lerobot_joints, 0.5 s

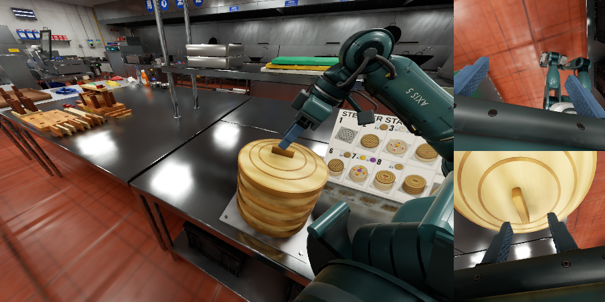R joints 123 96 -84 126 -70 99 6, 320 -364 1084, 35 21 -91, -49 87 1, 51. L joints -4 136 19 85 136 -103 10, 372 402 1208, 0 0 -100, 0 -100 0, 110. Torso joints 337. Base. Head -32 34. Camera 105 -47 1283, 70 -44 -56, -53 -85 0
{"right_j1.pos": 123.4, "right_j2.pos": 96.3, "right_j3.pos": -84.3, "right_j4.pos": 126.3, "right_j5.pos": -69.8, "right_j6.pos": 98.9, "right_j7.pos": 6.2, "right_grip.pos": 46, "left_j1.pos": -4.0, "left_j2.pos": 135.6, "left_j3.pos": 19.2, "left_j4.pos": 85.3, "left_j5.pos": 135.6, "left_j6.pos": -102.8, "left_j7.pos": 10.4, "left_grip.pos": 100, "t1.pos": 336.6, "forward.pos": 0.0, "left.pos": 0.0, "turn_left.pos": 0.0, "pan.pos": -31.9, "tilt.pos": 34.0}

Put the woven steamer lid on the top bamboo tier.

{"right_j1.pos": 129.7, "right_j2.pos": 87.0, "right_j3.pos": -73.8, "right_j4.pos": 127.4, "right_j5.pos": -57.4, "right_j6.pos": 107.5, "right_j7.pos": 22.2, "right_grip.pos": 82, "left_j1.pos": -4.0, "left_j2.pos": 135.6, "left_j3.pos": 19.2, "left_j4.pos": 85.3, "left_j5.pos": 135.6, "left_j6.pos": -102.8, "left_j7.pos": 10.4, "left_grip.pos": 100, "t1.pos": 336.6, "forward.pos": -0.1, "left.pos": -0.1, "turn_left.pos": 0.0, "pan.pos": -31.9, "tilt.pos": 34.0}
